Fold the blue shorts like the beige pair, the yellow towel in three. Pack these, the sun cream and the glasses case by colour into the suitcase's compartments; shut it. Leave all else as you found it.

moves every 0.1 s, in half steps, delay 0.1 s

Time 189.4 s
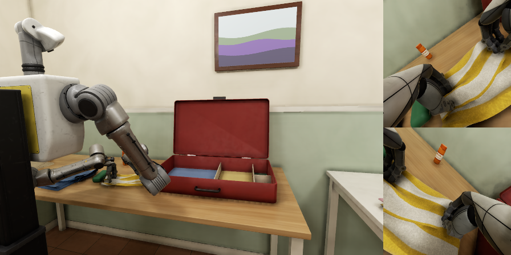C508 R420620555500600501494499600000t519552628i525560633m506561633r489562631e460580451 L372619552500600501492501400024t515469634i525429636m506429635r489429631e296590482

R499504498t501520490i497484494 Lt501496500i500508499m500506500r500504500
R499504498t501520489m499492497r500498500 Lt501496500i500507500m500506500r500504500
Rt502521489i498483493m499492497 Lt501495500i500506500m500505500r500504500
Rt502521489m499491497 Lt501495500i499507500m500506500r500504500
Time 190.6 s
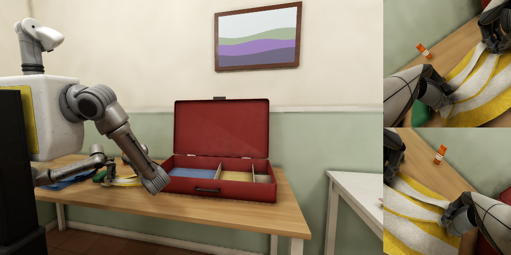C508 R420620555500600501494499600000t519553629i524560635m505558634r489555631e460580451 L372619551500600501492501400001t517460635i526443636m506443636r489446631e296590482

Rt502522488i498479491 Lt506459479
R502504499t502522488 Lt505459479
Rt502522487 Lt505460479
Rt502522487i498478490m500493496 L497504499t505460479i493523489
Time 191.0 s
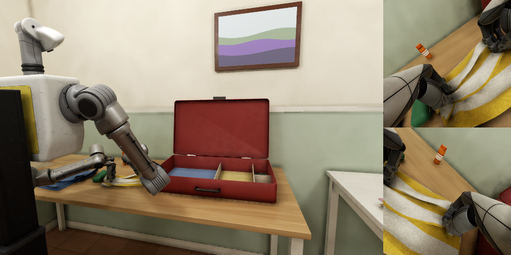C508 R420620555500600501494499600000t519553630i523560635m505556634r489554631e460580451 L372619551500600501492501400000t517459635i526444636m506444636r489448632e296590482

Rt502522487r500499500 Lt505460479
Rt502523487 Lt505460480
Rt502523487 Lt505460479
Rt502523487 Lt505460479
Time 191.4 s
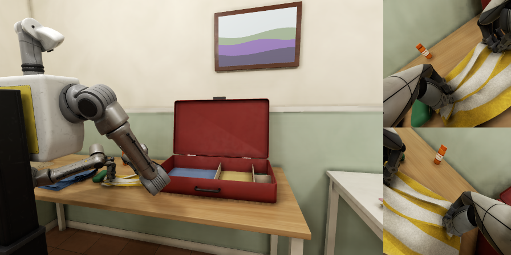C508 R420620555499600501494499600000t519553630i521561635m505553632r489553631e460580451 L372619551500600501492501400000t517459635i526444636m506444636r489448632e296590482

R504502498t502523487 Lt505460479
Rt502523487 L497506499t505460479
Rt502523487 Lt505460479
R502504499t502523487 L497504499t505460479
Rt502523487 Lt505460479
Rt502523487 Lt505460479
Rt502523487 Lt505460479
Rt502523487 Lt505460479
R502502499t502523487 Lt505460479
R503496501t502523487 L498496501t505460479
R504486503t502523487 L499486503t505460479
R505474506499502498500t502523487 L501476506500502500500t505460480
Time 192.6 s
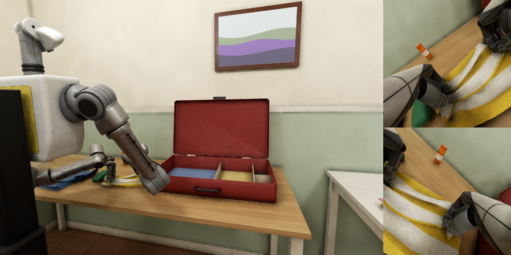C508 R420619555499600501494499600000t519553630i520561635m505553632r489553631e460580451 L372619551500600500492500400000t517459635i526444636m506443636r489448632e296590482

R502466508t502522487 L502468508t505460480
R501462511500504500500t502522488m500498500 L501462511500502500500t505460480
R503460514500504500500t502522488 L503458514500502500500t505460480
R504460518t502522488 L504458518500504500500t505460480
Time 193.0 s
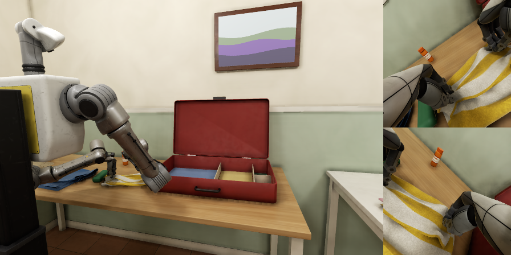C508 R421614557500600500496500600000t519554630i520562636m505550630r489553631e461579454 L373613553500600500491500400000t517459635i526444636m506443636r489448631e298589485

R502470513499502498500t502523487i501476489 L504474512t505460480
R500488504t502523487r500502500 Lt505460479m500513493
R497496499500500500500t502523487 L499498498t505460479
Rt505521487i498476490m501498499 Lt505460479
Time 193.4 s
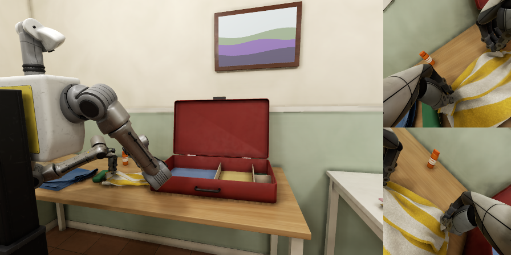C508 R422608560501600500497500600000t520555630i523562636m505549631r489554631e461577458 L373608556500600500489500401000t517459635i526444636m507443636r489448631e299588488

Rt503514492i499481493m501500500 Lt505460480
Rt501506496i499487495m501502501 Lt505460480
Rt500498500i498492498m500504503 Lt505460480
Rt498490502i499498500m500506504 L499498498t505460480
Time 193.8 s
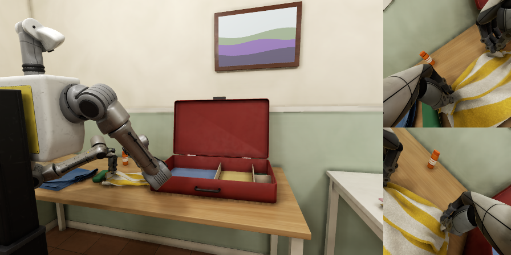C508 R422608559500600500497500600000t520554630i527560636m506549631r489555631e461577458 L373608556500600500489500401000t517459635i526444636m508443636r489448631e299588488

Rt498489503i499500501m500508504r500502501 Lt505460480
R498498496t497482503i501509501m500514503r500511501 L498502496t505460480
R497500495t496475503i501519502m500525504r500519501 L497504495t505460480
R495500494t496477501i500521501m500517500r500522500 L496506493t505460480m498514493
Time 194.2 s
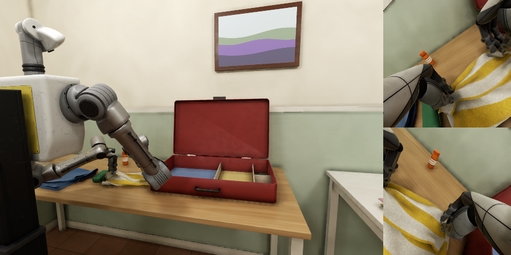C508 R422608559500600500497500600001t517542632i526561637m506558635r489559632e461577457 L373608556500600500489500401000t517458635i526444636m508443636r489448631e299588488

R495502494500498500500i499514499m500514499r500514499 L498508492500498500500t505460479
R495502494t499494500i499505498m500507499r500507499 L498510492t505460479
R496502491t500499500i499501498 L498510492t505460479
R494502492 L497510490t505460479
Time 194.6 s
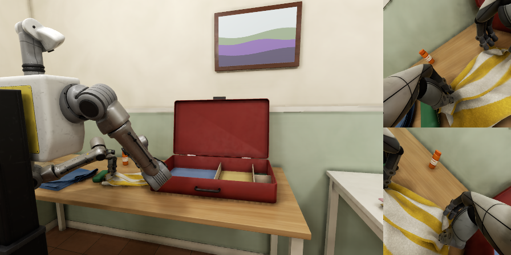C508 R421609559500600500496500600044t514520633i526581637m506578635r489580631e461578457 L373610555500600500490500400000t517458635i527444636m507443636r489448631e299589487

R494502492502498499500i499499499 L497512490500498500500t505460479
R494504492 L497512490t505460479
R496504491t500501501 L497512490500498500500t505460479
R494502492501498502500 L497512490t505460479
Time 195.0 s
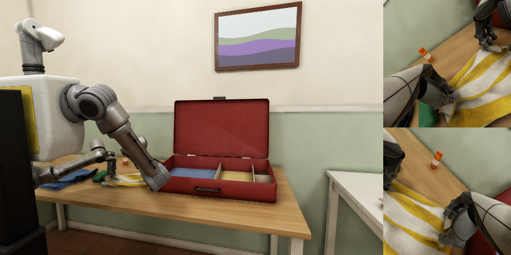C508 R420610557501600500495500600044t514520633i525580635m506580635r489580631e461578455 L373613553500600500491500400000t517458635i527444636m507443636r489448631e298589485

R494500492 L498510492t505460479
R496502493 L498508492500498500500t505460479
R497502495 L496508493t505460479
R496500496 L496506493t505460479
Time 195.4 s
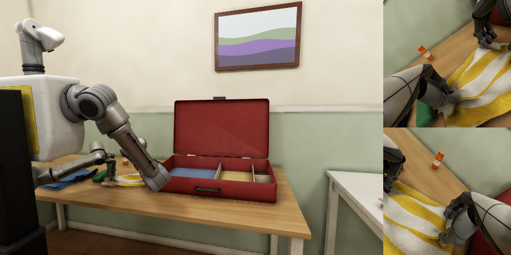C508 R419611556500600501494499600043t514521634i525580635m506580635r489580631e461579454 L372615551500600500492500400000t517458635i527444636m507443636r489448631e298590483

R496500496 L497504495t505460479
Lt505460479
Lt505460479
R499498498 Lt505460479
Lt505460479
R499498498500498500500 Lt505460479
R496502502 Lt505460479
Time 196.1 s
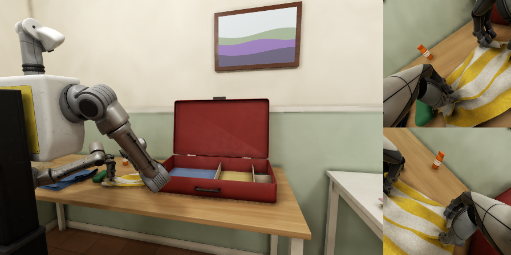C508 R418611555500600501494499600043t514521634i525580635m506580635r489580631e460579454 L372616551500600500492500400000t517458635i527444636m507443636r489448631e298590482

R494506505502496499500 Lt505460479
R491512509502496499500 Lt505460479
R489516510502494499500 Lt505460479
R490518507 Lt505460479
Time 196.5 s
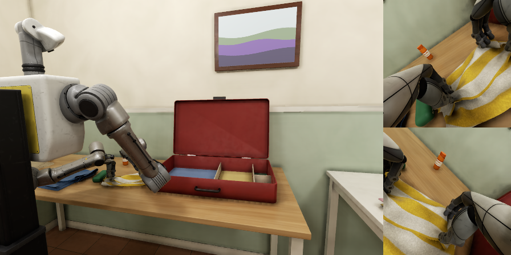C508 R417612557500600501492499600043t514521634i525580635m506580635r489580631e460579454 L372616551500600500492500400000t517458635i527444636m507443636r489448631e298590482

R496520504 Lt505460479
R498518501 Lt505460479
R499516498 Lt505460479
R499508498 Lt505460479
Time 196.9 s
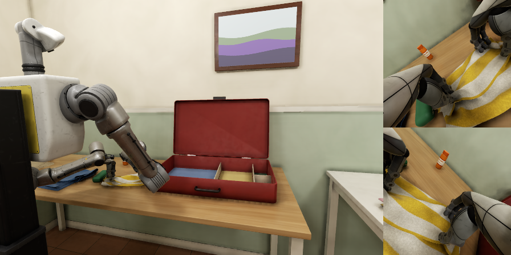C508 R416617558500600502490499599043t514521634i525580635m506580635r489580631e459580455 L372616551500600500492500400000t517458635i527444636m507443636r489448631e298590482

R499502498 Lt505460479
Lt505460479
Lt505460479
Lt505460479
R499500498 Lt505460479
R499502498 Lt505460479
R499502498 Lt505460479
